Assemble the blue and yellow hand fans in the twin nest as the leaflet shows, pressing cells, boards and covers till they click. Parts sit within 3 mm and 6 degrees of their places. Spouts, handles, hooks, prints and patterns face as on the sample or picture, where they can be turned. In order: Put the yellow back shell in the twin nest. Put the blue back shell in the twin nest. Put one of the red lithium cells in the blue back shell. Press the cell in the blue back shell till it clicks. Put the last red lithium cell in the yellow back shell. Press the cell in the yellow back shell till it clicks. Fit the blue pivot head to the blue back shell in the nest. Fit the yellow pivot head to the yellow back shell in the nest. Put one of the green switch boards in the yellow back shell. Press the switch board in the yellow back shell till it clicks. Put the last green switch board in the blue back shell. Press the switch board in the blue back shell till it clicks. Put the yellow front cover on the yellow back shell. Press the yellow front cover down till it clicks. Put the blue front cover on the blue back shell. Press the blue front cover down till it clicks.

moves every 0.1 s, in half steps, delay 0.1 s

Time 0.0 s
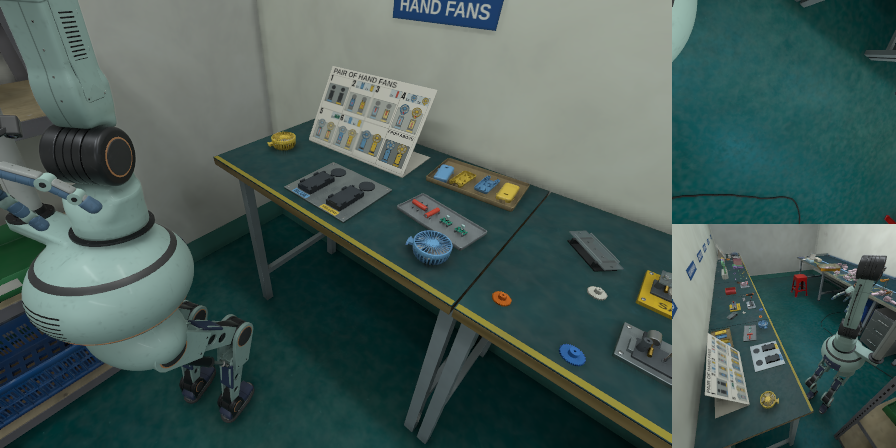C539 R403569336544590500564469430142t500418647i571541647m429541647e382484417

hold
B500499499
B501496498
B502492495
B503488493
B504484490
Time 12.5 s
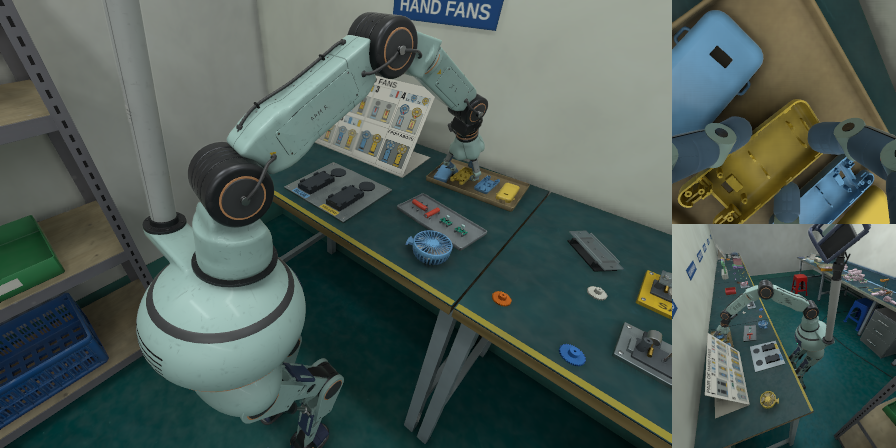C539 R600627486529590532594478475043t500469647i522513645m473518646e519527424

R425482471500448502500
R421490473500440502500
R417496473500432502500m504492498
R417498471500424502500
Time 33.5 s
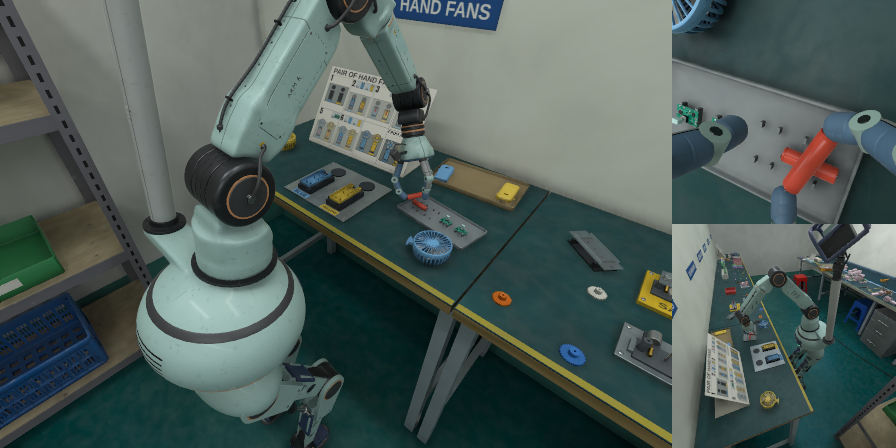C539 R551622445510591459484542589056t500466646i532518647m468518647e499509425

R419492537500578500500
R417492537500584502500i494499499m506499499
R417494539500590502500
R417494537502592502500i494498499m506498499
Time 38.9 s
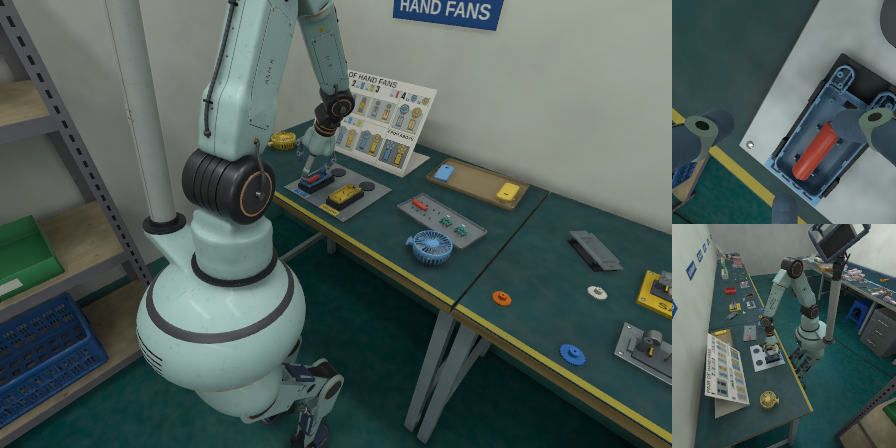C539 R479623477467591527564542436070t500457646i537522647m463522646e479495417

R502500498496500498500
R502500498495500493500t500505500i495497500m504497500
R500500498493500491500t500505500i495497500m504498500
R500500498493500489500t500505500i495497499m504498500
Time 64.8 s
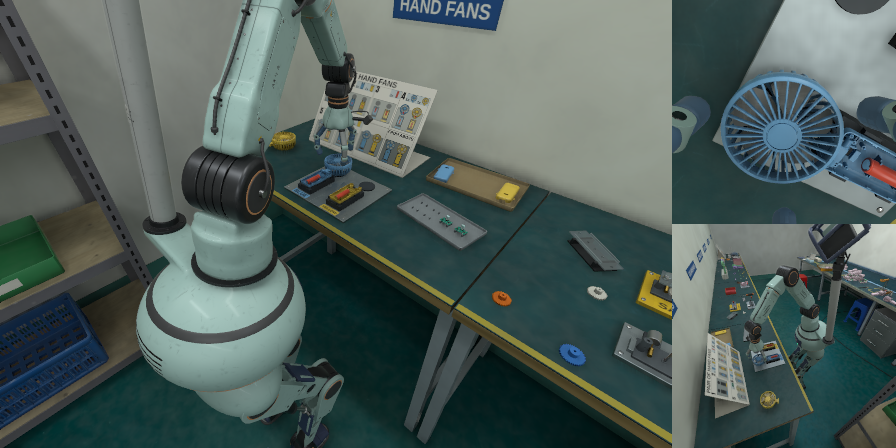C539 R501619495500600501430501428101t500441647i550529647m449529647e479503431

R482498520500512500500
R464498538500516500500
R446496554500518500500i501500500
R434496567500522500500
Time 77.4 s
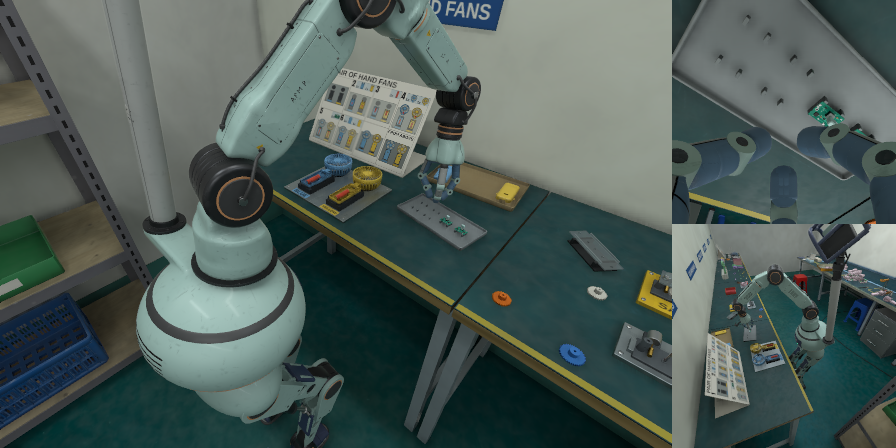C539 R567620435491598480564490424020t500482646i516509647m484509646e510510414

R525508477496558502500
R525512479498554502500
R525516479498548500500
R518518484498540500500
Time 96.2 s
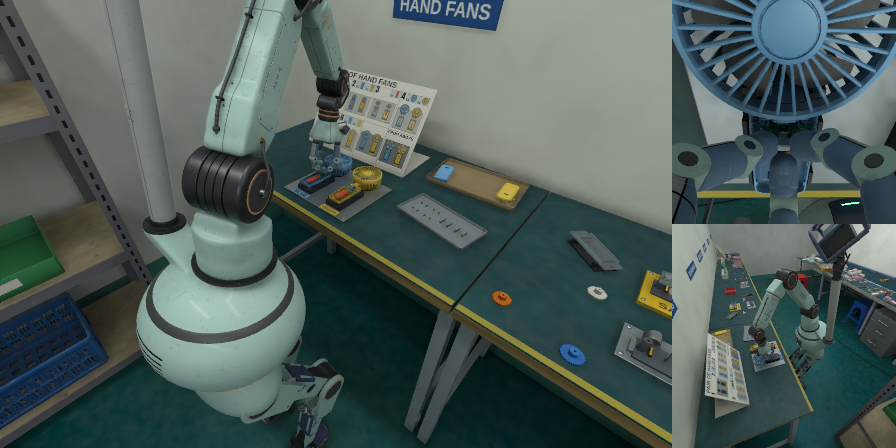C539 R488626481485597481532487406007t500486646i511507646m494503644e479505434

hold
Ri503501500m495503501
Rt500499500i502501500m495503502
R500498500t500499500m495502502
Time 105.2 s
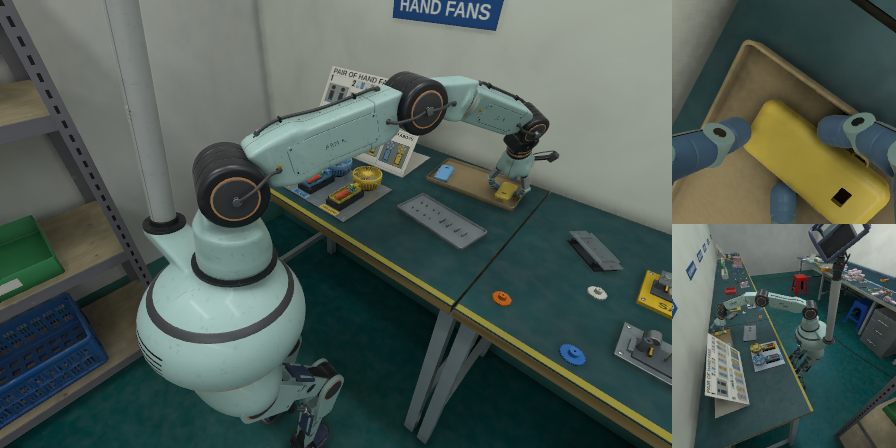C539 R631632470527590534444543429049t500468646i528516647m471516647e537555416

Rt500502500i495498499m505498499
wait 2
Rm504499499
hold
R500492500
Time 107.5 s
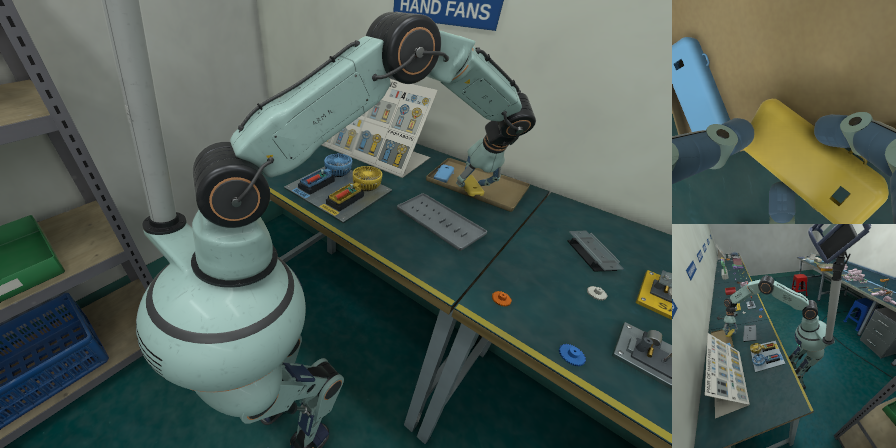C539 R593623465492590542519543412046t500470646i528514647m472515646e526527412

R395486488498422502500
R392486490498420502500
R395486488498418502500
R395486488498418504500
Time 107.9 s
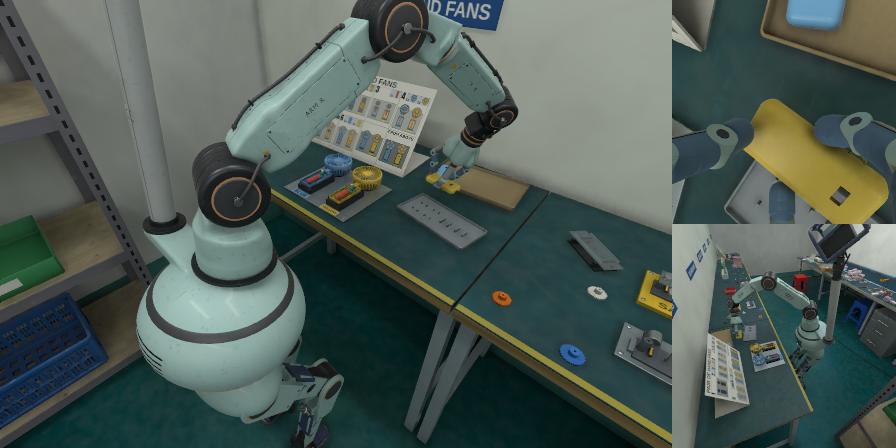C539 R569621462471591530565541437046t500470646i528514647m472515646e519520414

R394488490500420504500
R394486492500420502500
R394486490498422500500
R392486490498422500500
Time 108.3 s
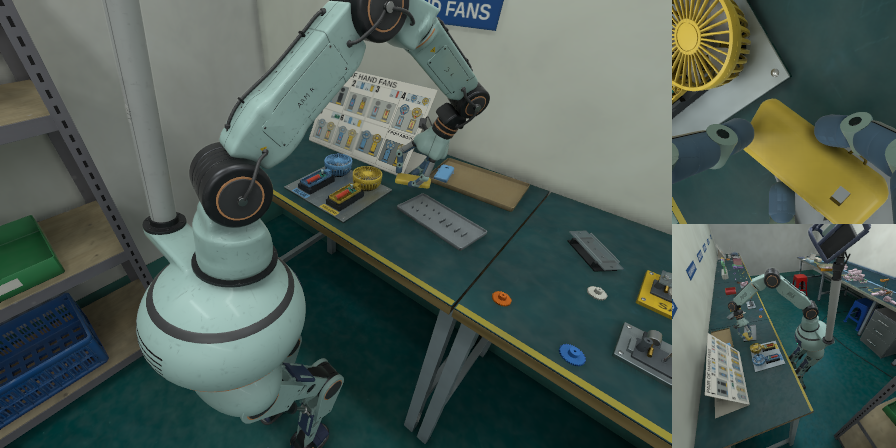C539 R545618459460591508590541484046t500470646i528514647m472515646e510512417

R392486490498426502500
R390488490498430502500
R390490490500434502500
R392494490500438500500
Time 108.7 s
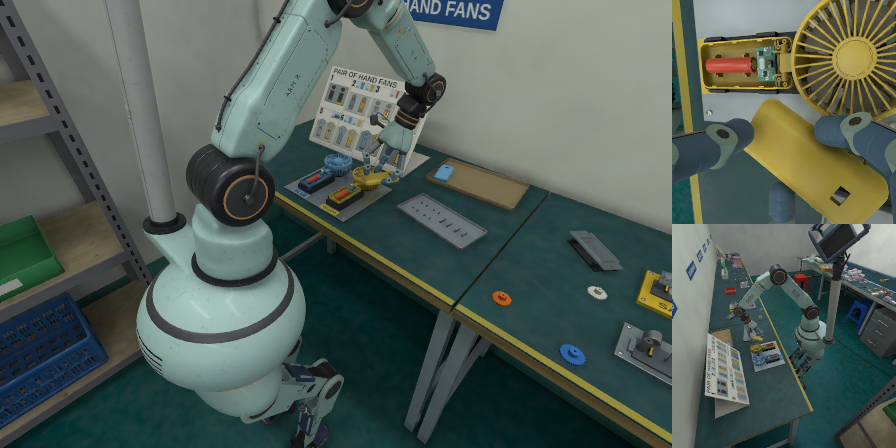C539 R522616456461591487586541531046t500470646i528514647m472515646e497504420

R406504492498444500500
R422512493498450502500
R452518497500460502500
R476518499500468500500
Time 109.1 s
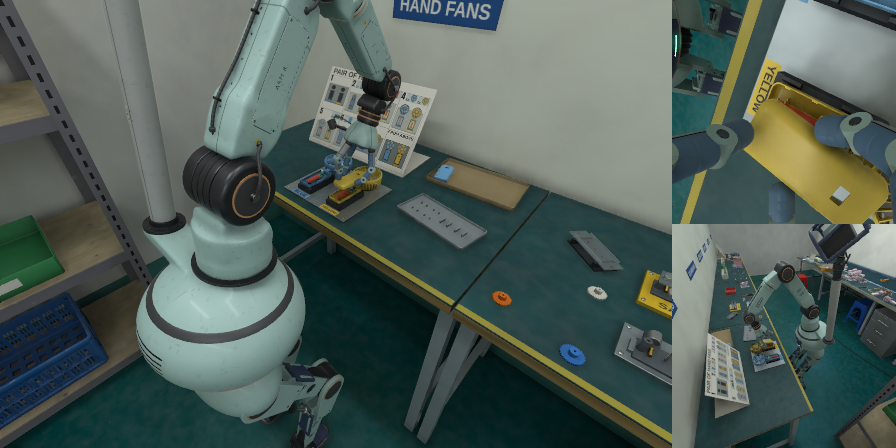C539 R505618455469591473569541560046t500470646i528514647m472515646e488501422

R492512499500480500500
hold
R500500500
hold
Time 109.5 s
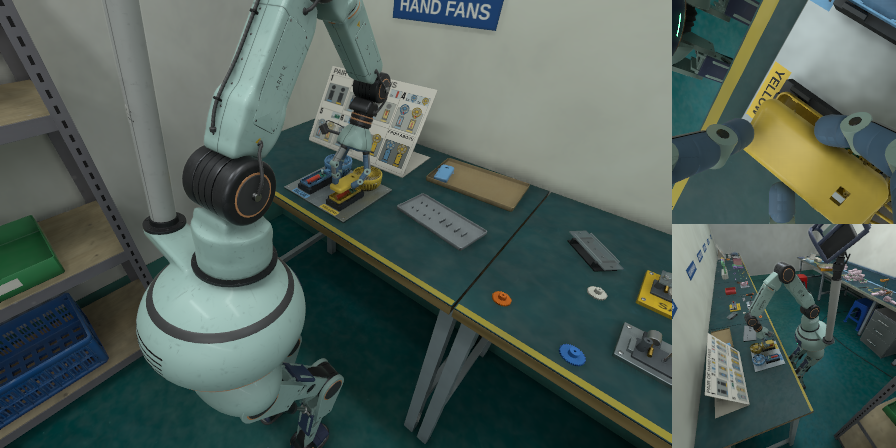C539 R504619454472591471563541566046t500470646i528514647m472515646e488501423

hold
R500506500
R500514500
R498522498
R498524498
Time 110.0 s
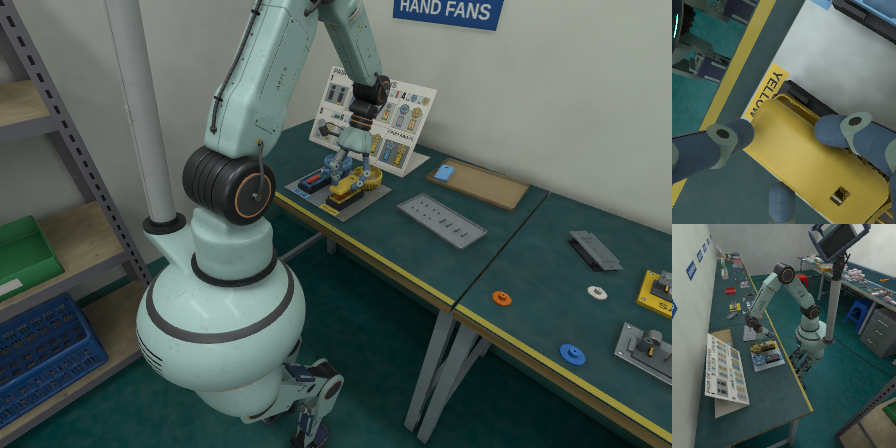C539 R504622454472591471563541566046t500470646i528514647m472515646e489502424

R498520500502500502500
R500514500
R500508500500500500500
hold
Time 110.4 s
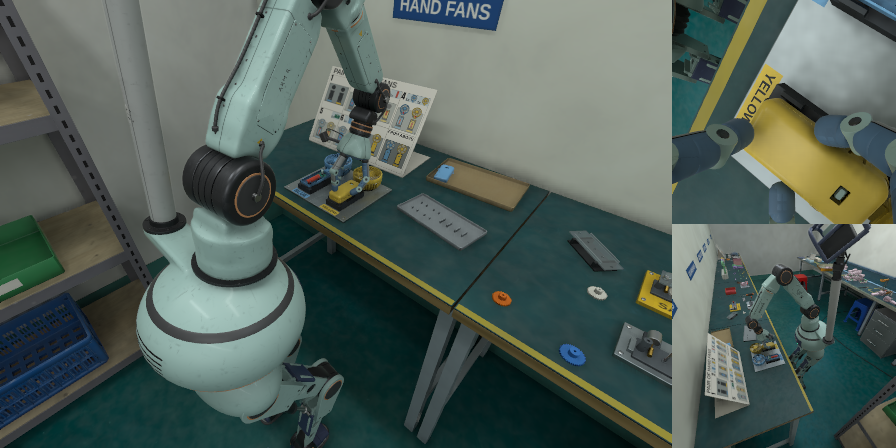C539 R504625454471591471563541566046t500470646i528514646m472515646e490504425

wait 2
Rt500499499i497500499m503500499
Rt500496500i501502500m500502500
Rt500492500i505505500m496504500
Rt500492500i506505500m495505500
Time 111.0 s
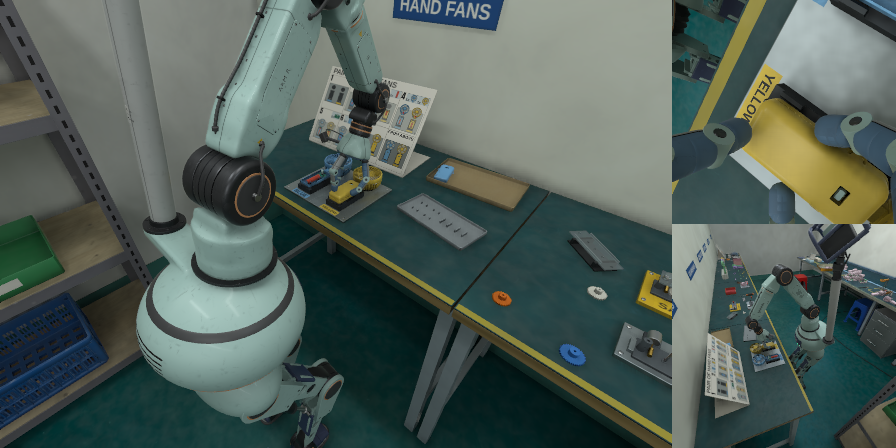C539 R504625454471591471563541566051t500466646i529515646m470516646e490504425

Rt500495500i506505500m495504500
Ri503502500m497502500
Ri501501500
hold
R500494500
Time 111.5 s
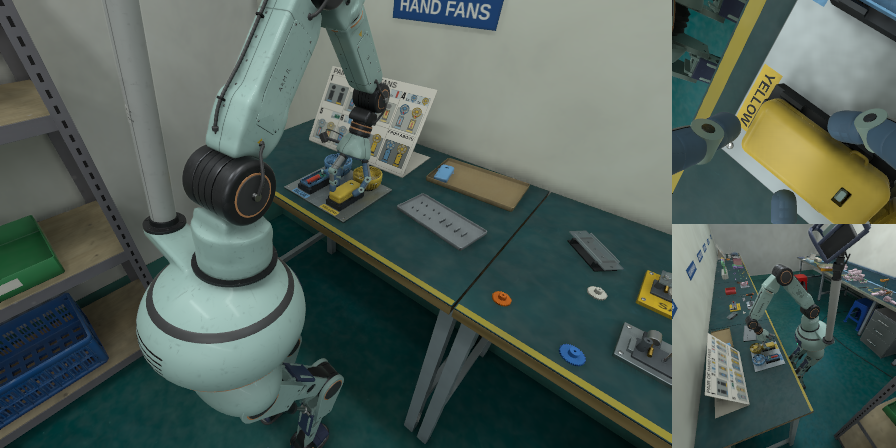C539 R504625454471591471563541566063t500461646i534520646m466520646e490504426

R500486500
R500480500
R502478500
R502482500
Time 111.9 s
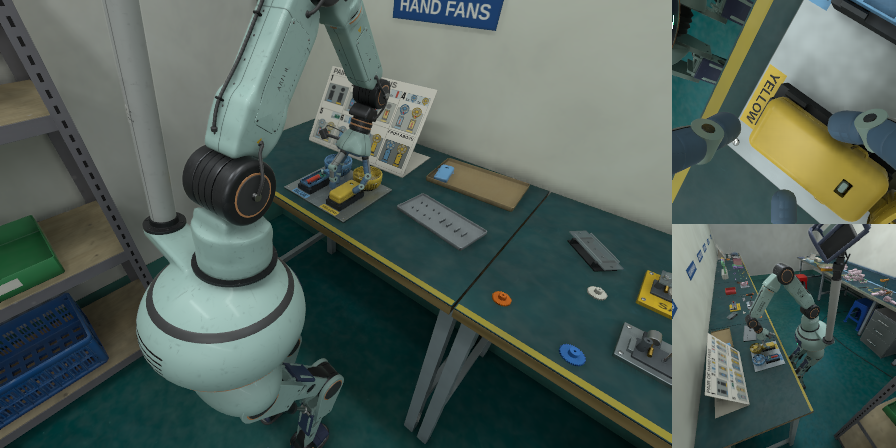C539 R504622454471591471563541566063t500461646i534520646m466520646e488502424

hold
R500498500
hold
hold
R500500500502500498500t500511500i490494500m510494500
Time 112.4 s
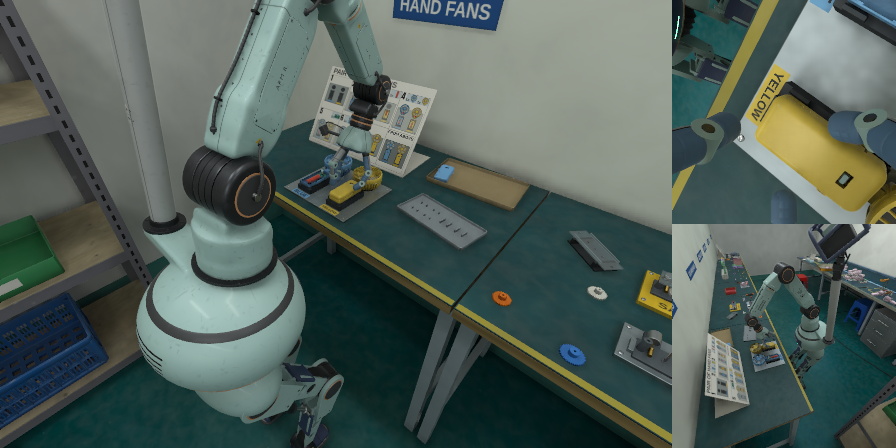C539 R504620454471591471563541566063t500461646i534520646m466520646e488502423

R502500502505500494500
R502500502507500493500t500511500i490494500m510494500
R502500502509500493500t500511500i490494500m510494500
R502500502509500491500t500508500i493496500
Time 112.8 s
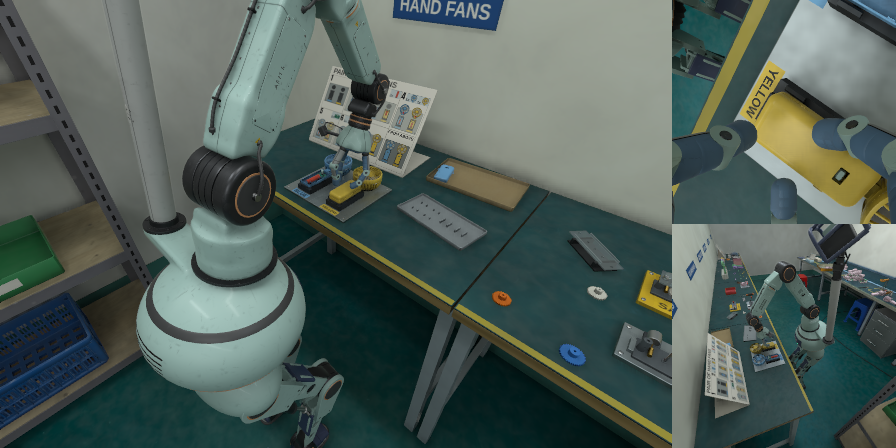C539 R505620455475594475565535568035t500475646i523513647m477513646e486500421

R502500502509500489500t500507498i489494496m510494496
R502500502511500489500t500503500i496498500m503498500
R502502502511500489500t500507497i490494495m510494495
R502502502511500489500t500518491i479488486m521488487
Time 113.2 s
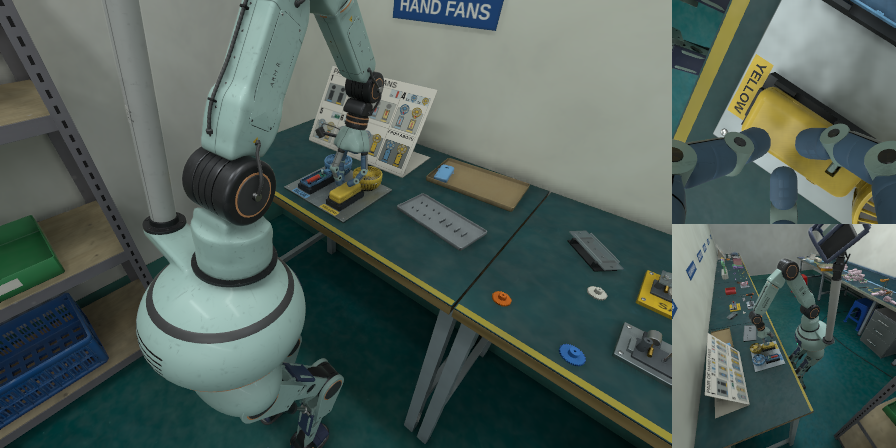C539 R505621455483597483567524570017t500483645i514508645m486508645e484497418

R502500502513500489500t500503499i496498498m504498498
R502500502513500489500t500507497i490495495m509495495
R502502502511500487500t500492505i508505506m492505506
R502504502509500489500t500492505i509506506m491506506
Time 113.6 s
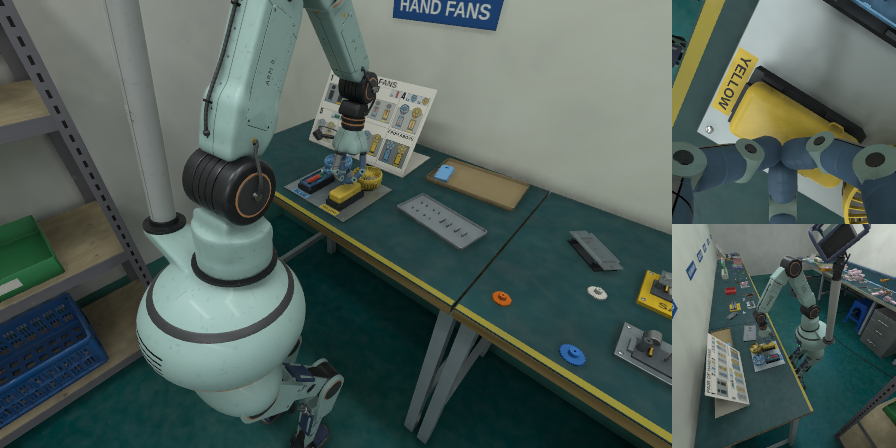C539 R506621456492599492569512572001t500490643i506503642m493503642e481494414

R500502500509500491500t500492504i509506505
R502504500509500491500t500497501m496503502
R500504500509500491500
R500504500507500493500
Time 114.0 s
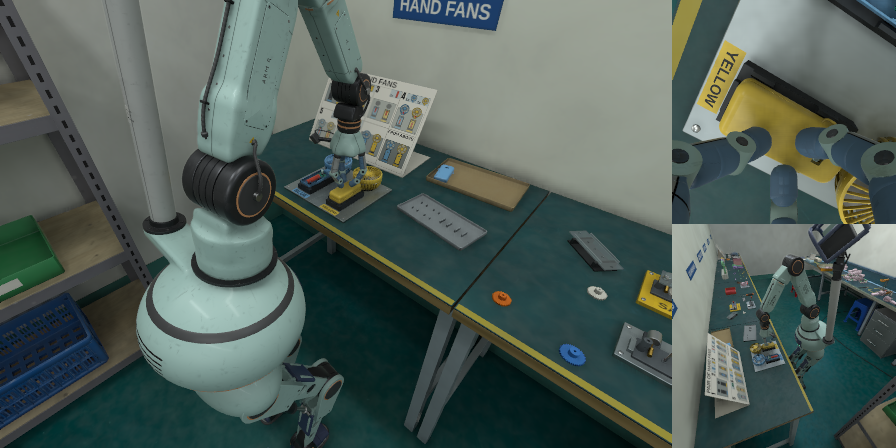C539 R506622456498600498569502572019t500482647i515509646m485509646e479492412

R500506500504500496500
R500514500502500498500
R500520500
R500520500
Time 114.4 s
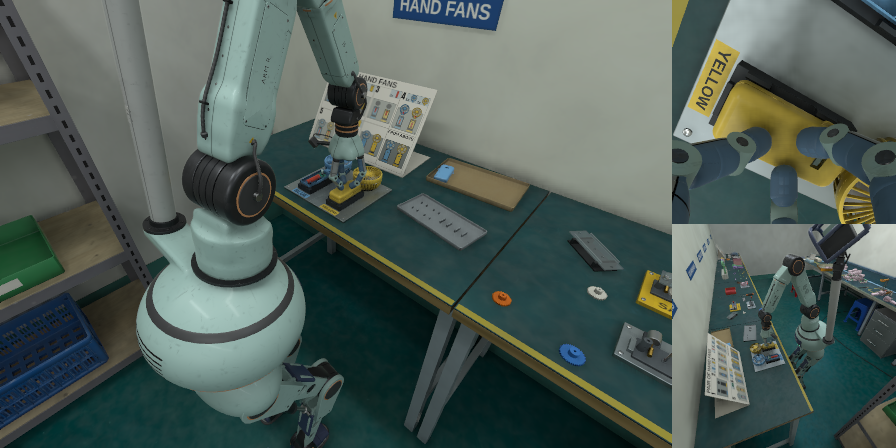C539 R506624456500600501569499572020t500482646i515509646m485509646e479493412

R500524500
R500526500
Rt500502499i497498499m504498499
Rt500508497i490494495m510494495
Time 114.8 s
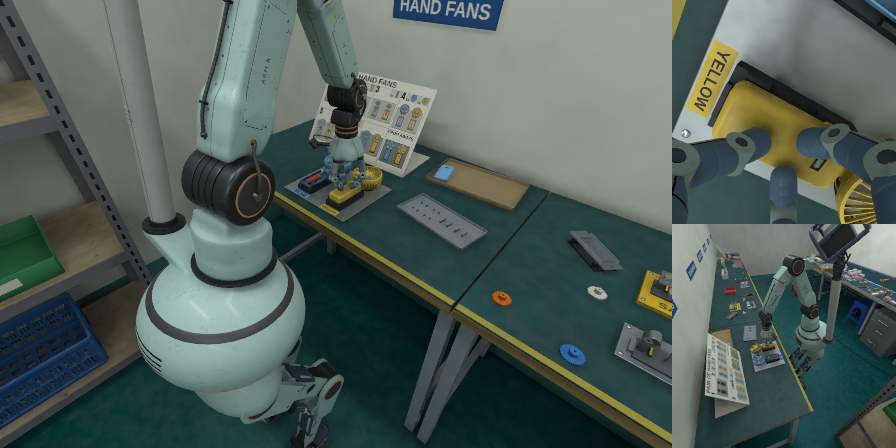C539 R506624456500600501569499572019t500482646i515509646m485509646e479493412

Rt500514494i483490490m517490490
R502518502t500515493i483489489m517490489
R505506507t500503499i496498497m504498497
R505494507t500484504i514509504m486509504
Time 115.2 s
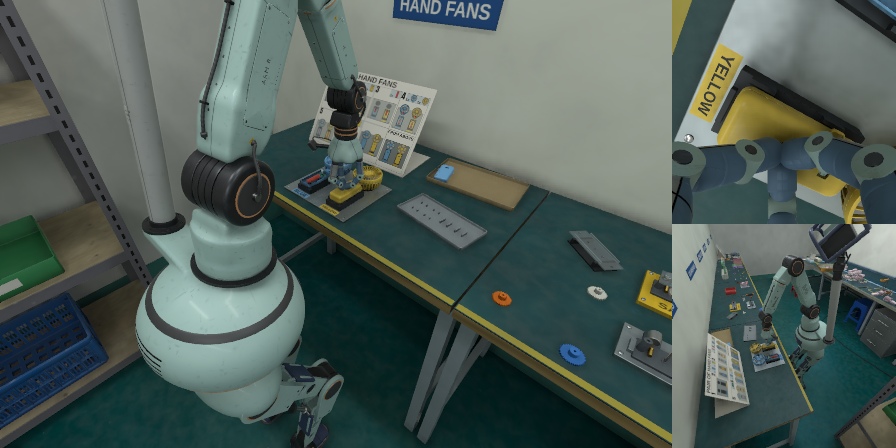C539 R506625456500600500569500572000t500491641i506502640m494502640e479493413

R504486502t500473505i525516506m475516506
R500480500500500500500t500476504i524515506m476515506
R498484500493500505500
R498494498487500513500
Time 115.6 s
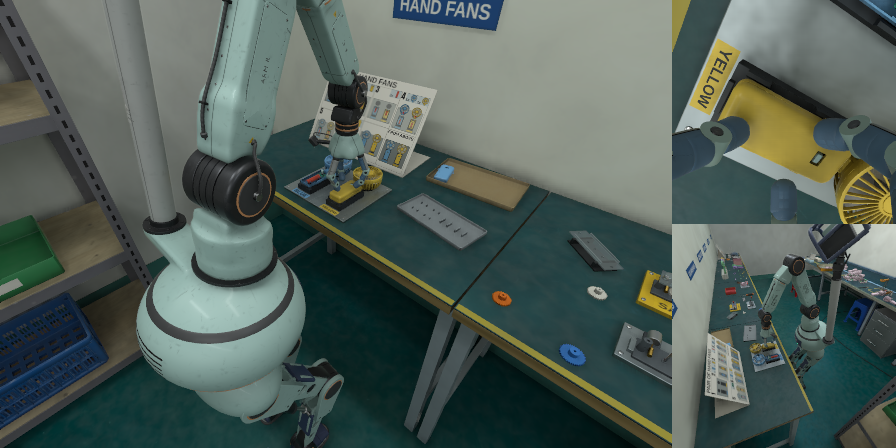C539 R506622456499600499569502572054t500464646i530517647m470517647e478492412

R498500496480500520500
R497500494475500523500
R493498493475500523500
R493496493475500523500
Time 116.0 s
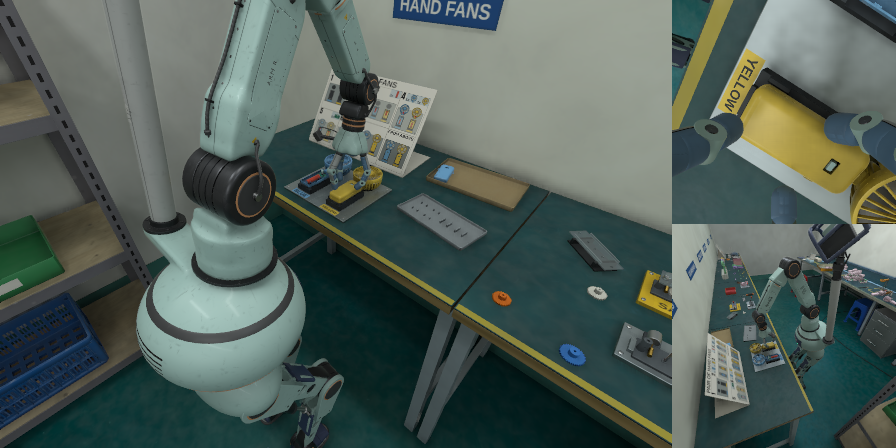C539 R505622455483597482567525570058t500463647i532519647m468518647e484497418

R495498493477500522500
R496502496482500518500
R498510500
R500518500
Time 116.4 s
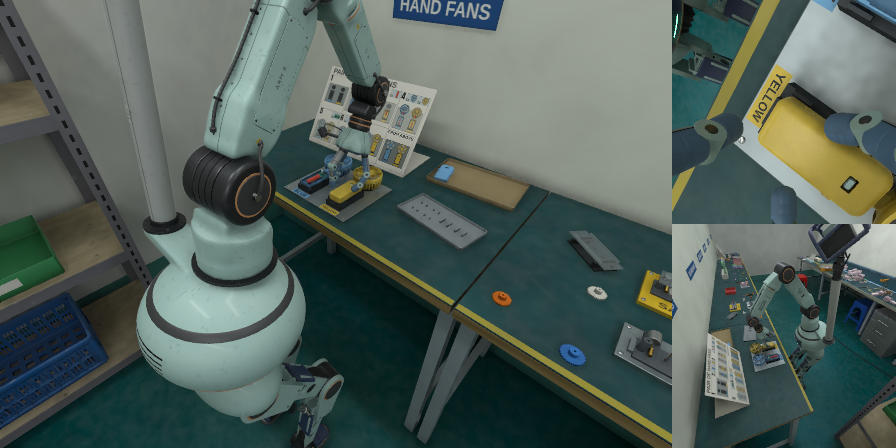C539 R504622454471591470563541566058t500463647i532519647m468518647e488502424

R500520498
R500520500
R500512500500500500500
R500504500
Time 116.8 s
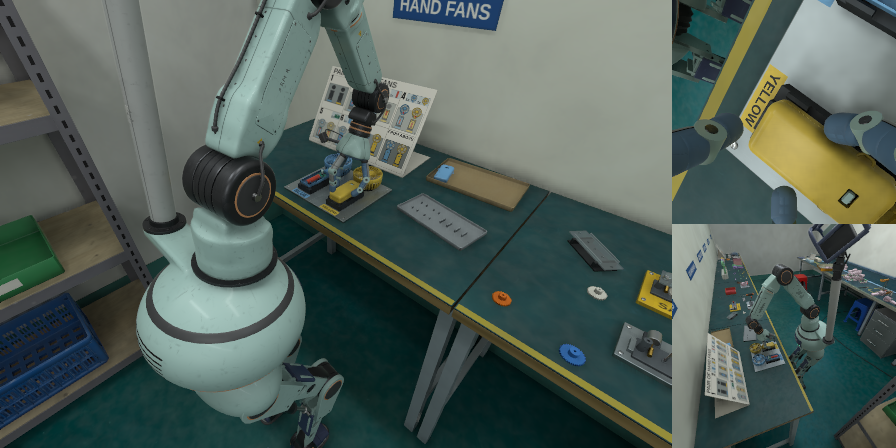C539 R504626453471591470563542566058t500463647i532519647m468518647e490504426

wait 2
Rt500505500i495497500m505497500
hold
Rt500505500i495497500m505497500
Rt500501500i498499499m502499499
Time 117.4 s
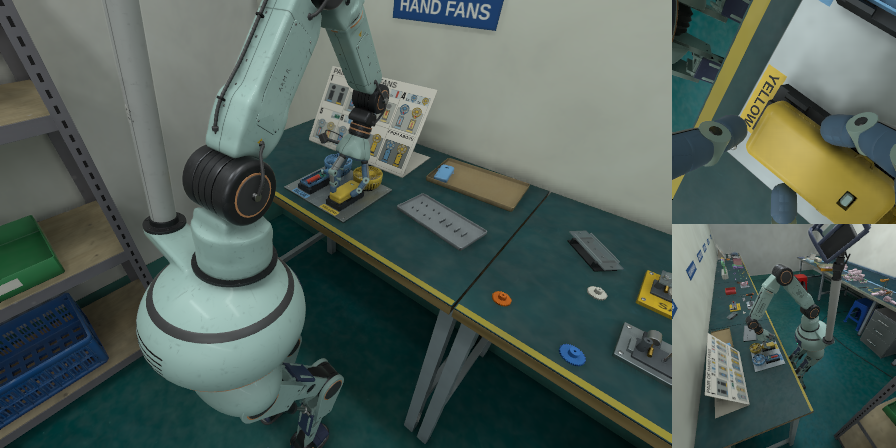C539 R504626453471591470563542566051t500467647i529517647m471516647e490504425

Rt500501499i496498498m504498498
hold
hold
hold
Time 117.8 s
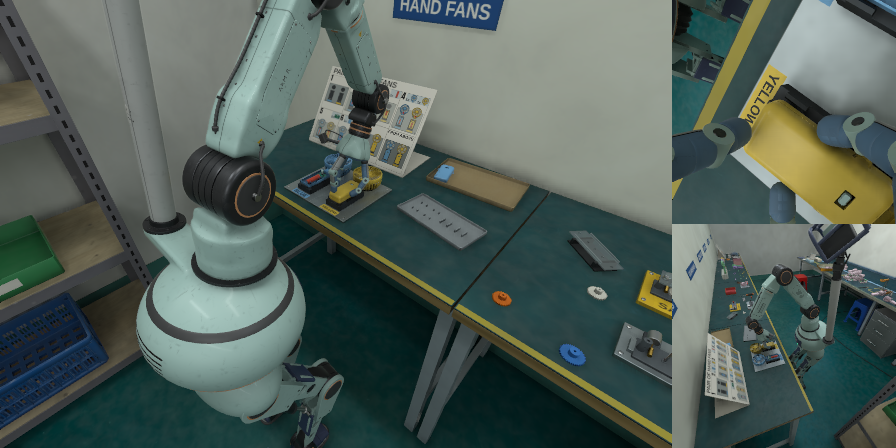C539 R504626453471591470563542566048t500469646i528515646m472515646e490504425

hold
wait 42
R500496500
R500494500
hold
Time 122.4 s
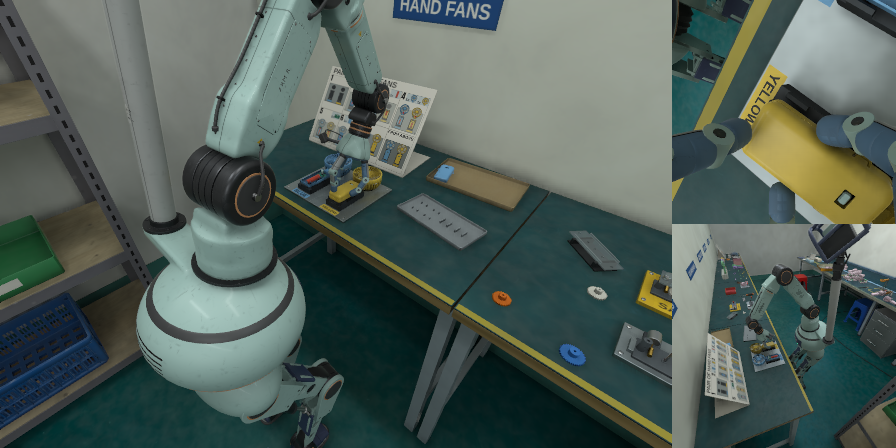C539 R504625453471591470563542566048t500469646i528515646m472515646e489503425

hold
hold
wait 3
R500504500
Rt500499501i498500500m502500500
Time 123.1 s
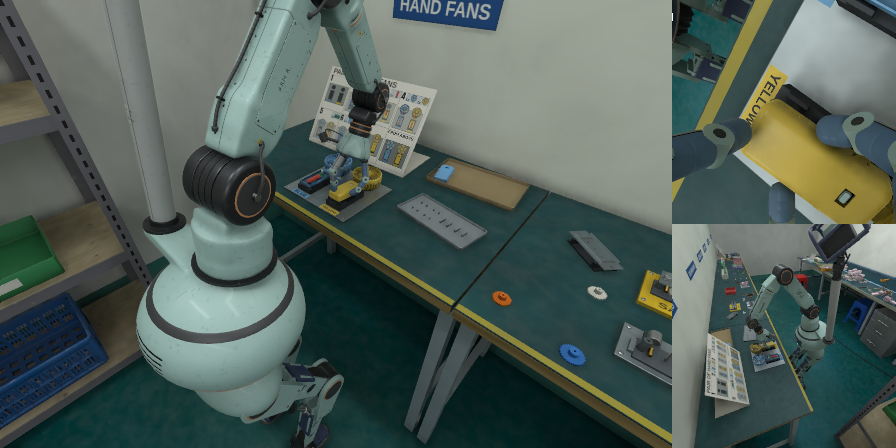C539 R504625453471591470563541566048t500469646i528515646m471515646e490504425

R500498500t500496501i501502500m499502500
R500492500t500493501i504504500m496504500
R500482500i505504500m495504500
R500474500
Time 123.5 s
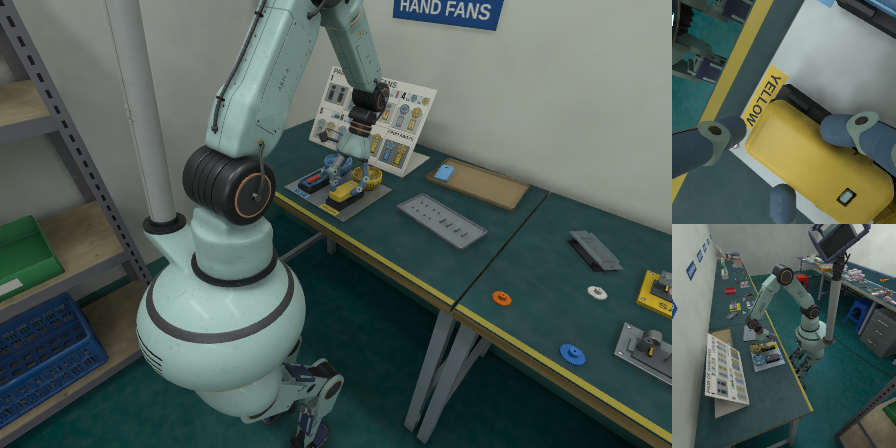C539 R504623453471591470563542566058t500463647i532518646m468518646e489503424

R500476500i502501500
R500484500
R500492500
hold
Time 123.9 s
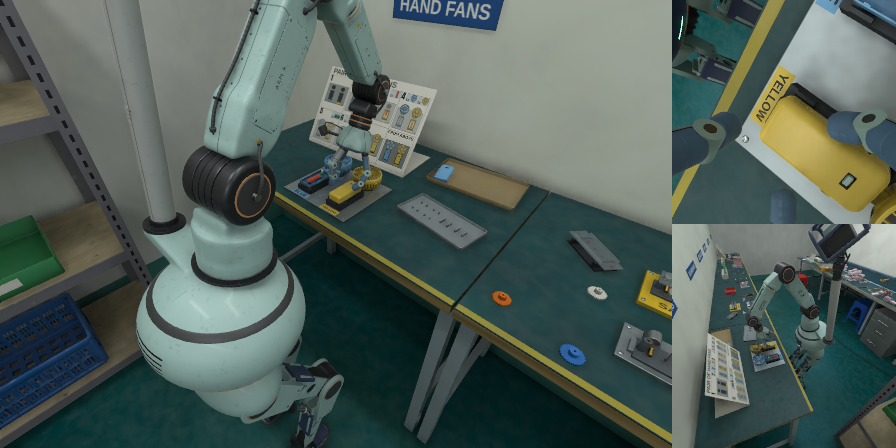C539 R504620453471591470563541566061t500462647i533519646m466519646e488501423

hold
hold
R504490502500494496500t500503499i497498499m503498499
R511482505503484492500t500508498i490494498m510495498
R533478512503478488500t500504499i496498499m504498499
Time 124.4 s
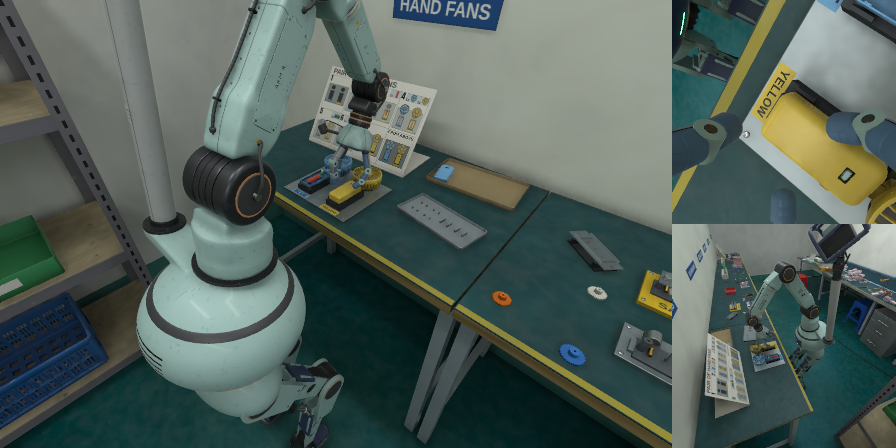C539 R505618454475592470560539570054t500465646i530517646m470517646e486500422

R559480517506474487500t500498501i502501501m498501501
R582488523508470487500
R596496527508466485500m497502501
R599502529510464483500
